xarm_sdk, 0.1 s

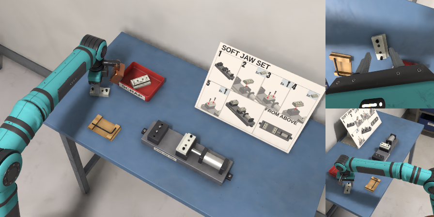R 767 147 56, 0 0 -100, 87 49 0, 52. Camera 124 -525 1240, 49 27 -83, 55 -83 5
arm.set_servo_cartesian([767.3, 146.6, 56.0, 180.0, -0.1, 119.1])
arm.set_gripper_position(403)

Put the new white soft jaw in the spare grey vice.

arm.set_servo_cartesian([766.5, 146.2, 51.6, 180.0, -0.1, 119.1])
